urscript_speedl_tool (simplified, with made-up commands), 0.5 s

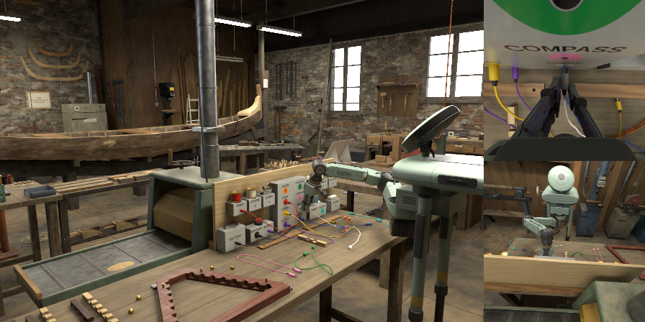R 344 581 1959, -22 95 22, 72 0 70, 13. Base. Camera 698, 0 16 99, 100 2 0

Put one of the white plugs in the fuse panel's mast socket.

speedl(in_tool([0.034, 0.003, 0.015, 0.00, 0.08, 0.00]), a=5)
rq_move(239)
set_base([0.000, 0.000, 0.000])
